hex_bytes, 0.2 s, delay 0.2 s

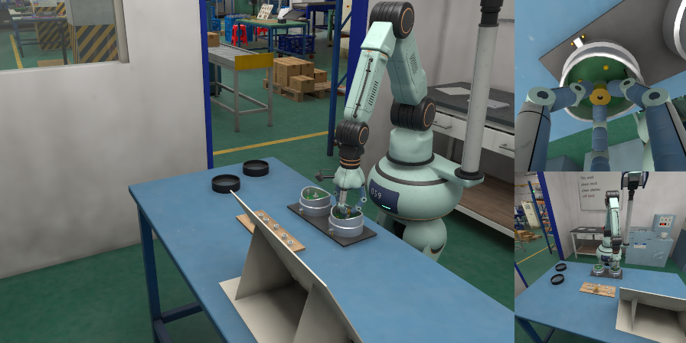R 274 672 1260, 1 100 0, 50 0 87, 18, tips 0 -17 146, 15 9 146, -15 8 145. Base. Camera 749, 0 39 92, 100 0 0

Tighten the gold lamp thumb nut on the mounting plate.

8018008088008017AEF5B80077C8368A785084F77B866850800800800
